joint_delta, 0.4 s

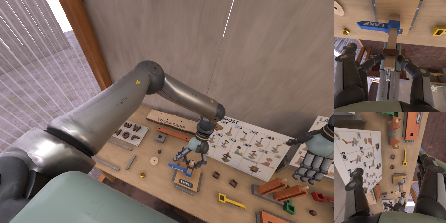R joints 127 50 -136 104 -72 21 -46, 504 -357 356, -6 0 -100, -100 -5 6, 126, tips 0 -75 145, 23 74 147, 0 74 147, -23 74 147. L joints 94 0 -124 81 -66 37 -102, 402 8 200, -50 6 -87, -3 -100 -5, 29, tips 0 24 145, 23 -80 145, 0 -22 146, -23 -84 143. Torso joints 928. Base. Camera 131 28 835, 64 26 -73, 37 -93 0

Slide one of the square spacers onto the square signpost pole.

Ri500500500m500500500 L441473460432530484475485t500489497i500500500m500516495r500494496 B500500500
